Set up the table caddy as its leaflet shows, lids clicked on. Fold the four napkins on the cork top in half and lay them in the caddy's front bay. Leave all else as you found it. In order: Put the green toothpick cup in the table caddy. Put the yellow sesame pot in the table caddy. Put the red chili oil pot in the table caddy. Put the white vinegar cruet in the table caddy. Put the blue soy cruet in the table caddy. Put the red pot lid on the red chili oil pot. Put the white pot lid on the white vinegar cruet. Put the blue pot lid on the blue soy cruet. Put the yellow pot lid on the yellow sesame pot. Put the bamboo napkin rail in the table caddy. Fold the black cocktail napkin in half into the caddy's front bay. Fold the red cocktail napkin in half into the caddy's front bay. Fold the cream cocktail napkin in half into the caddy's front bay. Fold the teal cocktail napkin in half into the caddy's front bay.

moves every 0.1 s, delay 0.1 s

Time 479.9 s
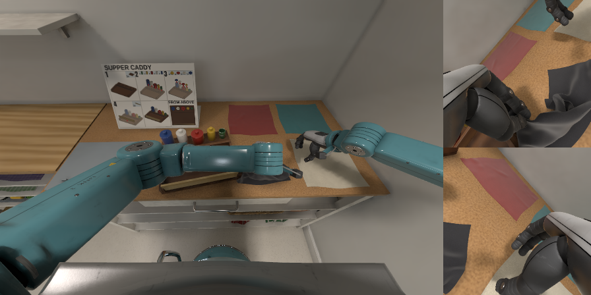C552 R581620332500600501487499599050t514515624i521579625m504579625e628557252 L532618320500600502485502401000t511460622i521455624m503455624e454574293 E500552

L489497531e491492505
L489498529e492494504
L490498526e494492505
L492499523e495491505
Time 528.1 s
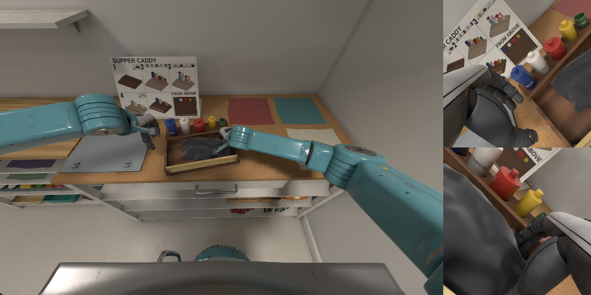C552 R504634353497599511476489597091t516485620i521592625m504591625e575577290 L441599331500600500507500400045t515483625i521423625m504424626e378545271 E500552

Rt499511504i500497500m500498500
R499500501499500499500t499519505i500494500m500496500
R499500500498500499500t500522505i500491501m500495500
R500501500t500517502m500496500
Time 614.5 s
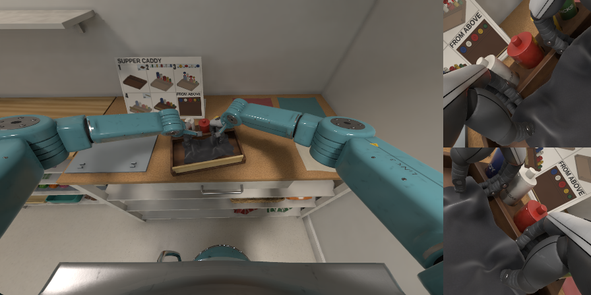C552 R496629361504600495442507581024t516527624i521567625m505567625e562563298 L463629355501600494504494400024t515473624i521434626m505433626e406557293 E500552

R499488504 L500488502m499501500
R499487503 L499488501
R500487502 L500488500
R500487500e503490503 L500487499
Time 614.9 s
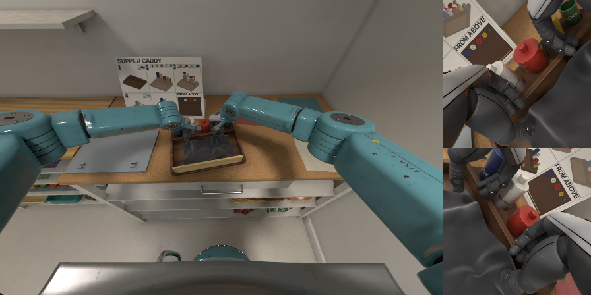C552 R496623363505600494442508581024t516527624i521567625m505567625e561560299 L462623355501600492504492400024t515473624i521434626m504433626e405554293 E500552

R501488498 L500487499
R501488498 L500488499
R501490497 L501490498
R500491498 L501492498501500500500
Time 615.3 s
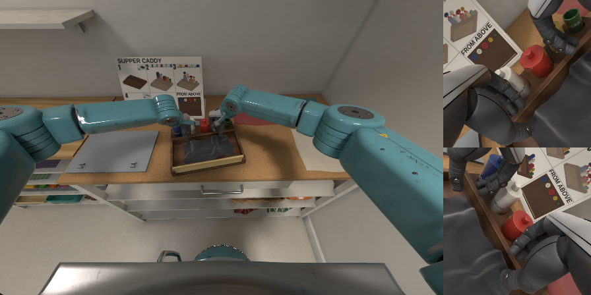C552 R496618362505600494442508581024t516527624i521567625m505567625e564556300 L463618355501600492504492400024t515473624i521434626m504433626e404551293 E500552

R500493499 L500494499
R500495499501500501500 L500496499e500494501
R500497499 L500497500
R500499499500500500500
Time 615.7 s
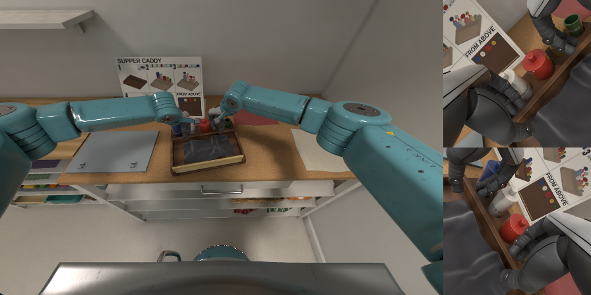C552 R496616361504600494442507581024t516527624i521567625m505567625e565555300 L463616355501600493504493400024t515473624i521434626m504433626e404550293 E500552

hold
hold
hold
R503500499500501500500 L501499498
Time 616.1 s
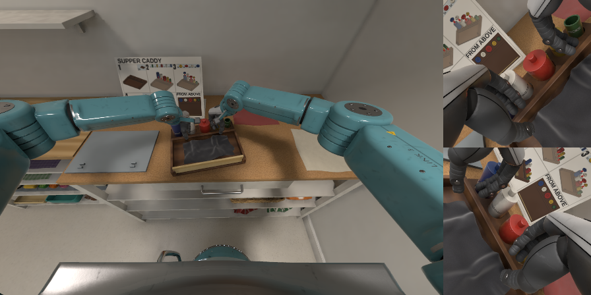C552 R496615361504600494442507581024t516527624i521567625m505567625e565555300 L463616355501600493504493400024t515473624i521434626m504433626e404550293 E500552

R506501497500502500500 L503498496
R511501495501504501500 L505497494501499500500
R515501494501505501500 L507496491502499500500
R519501492501506501500 L509495488
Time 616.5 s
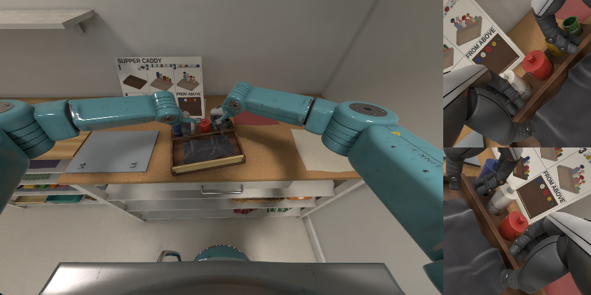C552 R498616360504600495444506583024t516527624i521567625m505567625e568555300 L464615353501600493505493400024t515473624i521434626m504433626e404549293 E500552

R521501490501507501500 L511495487502500501500
R524501489502508501500 L513494486
R525501489502509501500 L513494484502500500500
R524501489501508501500e524499493 L512493485502499500500
